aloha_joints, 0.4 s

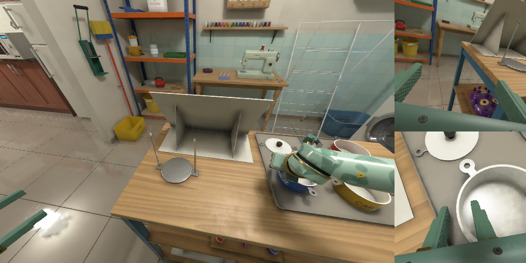R joints 111 40 -111 115 -155 84 70, 590 -179 41, 59 -7 -81, -12 -99 0, 32. L joints -42 4 69 118 -63 72 -107, 222 503 76, 99 -15 -7, -15 -99 -2, 110. Torso joints 201. Base. Head 18 38. Camera 211 26 446, 75 24 -62, 30 -95 0
[-0.735, 0.072, 1.210, 2.059, -1.092, 1.254, -1.867, 1.00, 1.944, 0.699, -1.941, 2.013, -2.711, 1.469, 1.215, 0.29, 0.201, 0.000, 0.000, 0.000, 0.306, 0.668]

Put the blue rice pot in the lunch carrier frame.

[-0.735, 0.072, 1.210, 2.059, -1.092, 1.254, -1.867, 1.00, 1.946, 0.701, -1.941, 2.014, -2.710, 1.471, 1.213, 0.00, 0.201, 0.000, 0.000, 0.000, 0.305, 0.668]
